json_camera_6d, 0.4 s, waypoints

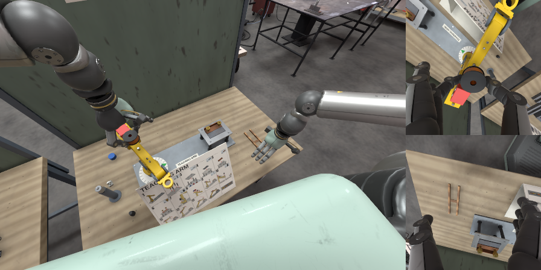R 313 55 711, 3 41 91, -70 66 -28, 126, tips 0 -86 138, 23 85 140, 0 85 140, -23 84 140. L -235 6 479, 0 56 83, -35 77 -53, 34, tips 0 27 144, 23 -85 142, 0 -25 146, -23 -82 144. Base. Camera 835, 0 -56 -83
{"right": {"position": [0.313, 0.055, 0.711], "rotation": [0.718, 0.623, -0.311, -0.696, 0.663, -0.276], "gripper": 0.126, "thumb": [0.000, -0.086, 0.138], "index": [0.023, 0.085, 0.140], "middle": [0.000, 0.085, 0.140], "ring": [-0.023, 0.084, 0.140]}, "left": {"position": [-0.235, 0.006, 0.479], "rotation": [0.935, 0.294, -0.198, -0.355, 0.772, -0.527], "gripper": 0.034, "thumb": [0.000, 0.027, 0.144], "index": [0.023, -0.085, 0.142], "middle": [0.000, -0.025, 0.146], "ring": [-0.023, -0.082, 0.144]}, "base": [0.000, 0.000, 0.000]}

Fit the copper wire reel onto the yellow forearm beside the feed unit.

{"right": {"position": [0.310, 0.054, 0.710], "rotation": [0.717, 0.622, -0.314, -0.696, 0.662, -0.278], "gripper": 0.126, "thumb": [0.000, -0.087, 0.138], "index": [0.023, 0.085, 0.140], "middle": [0.000, 0.085, 0.140], "ring": [-0.023, 0.085, 0.140]}, "left": {"position": [-0.235, 0.011, 0.484], "rotation": [0.935, 0.291, -0.203, -0.355, 0.776, -0.521], "gripper": 0.019, "thumb": [0.000, -0.001, 0.132], "index": [0.023, -0.085, 0.142], "middle": [0.000, 0.017, 0.125], "ring": [-0.023, -0.081, 0.144]}, "base": [0.000, 0.000, 0.000]}
